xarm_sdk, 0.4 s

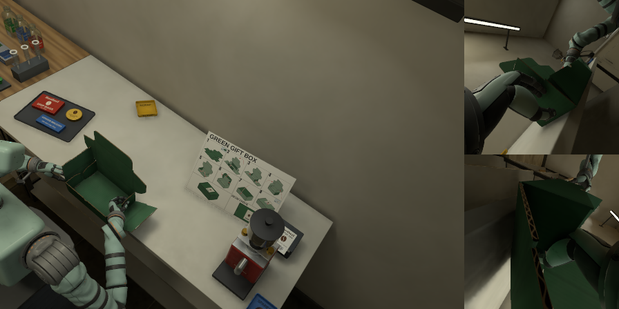R 422 -115 915, 90 0 -43, 0 100 0, 0, tips 12 35 104, 17 44 104, 4 44 106. L 339 149 915, 39 -70 -59, -26 54 -80, 34, tips 13 -15 105, 18 -61 105, 3 -63 105. Base. Camera -137 -732 2316, 59 24 -77, 57 -80 19
right.set_servo_cartesian([422.2, -115.5, 915.2, -179.9, 64.6, 180.0])
right.set_gripper_position(0)
right.move_thumb(11.8, 34.8, 103.7)
right.move_index(17.0, 43.8, 104.3)
right.move_middle(4.3, 44.1, 105.5)
left.set_servo_cartesian([339.2, 148.8, 914.8, -126.5, 1.6, -152.2])
left.set_gripper_position(361)
left.move_thumb(12.8, -15.1, 104.6)
left.move_index(17.8, -60.8, 104.8)
left.move_middle(3.3, -63.0, 105.1)
base.move(0.0, 0.0, 0.0)

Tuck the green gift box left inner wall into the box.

right.set_servo_cartesian([423.8, -115.4, 907.0, -179.2, 65.0, 180.5])
right.move_thumb(17.9, 68.0, 83.3)
right.move_index(16.1, 23.8, 92.7)
right.move_middle(4.2, 31.0, 97.6)
left.set_servo_cartesian([379.3, 142.5, 968.4, -137.9, 22.3, -176.0])
left.set_gripper_position(382)
left.move_thumb(12.5, -15.6, 104.6)
left.move_index(17.7, -64.6, 105.8)
left.move_middle(3.3, -63.2, 105.1)
base.move(-0.1, 0.2, 0.0)
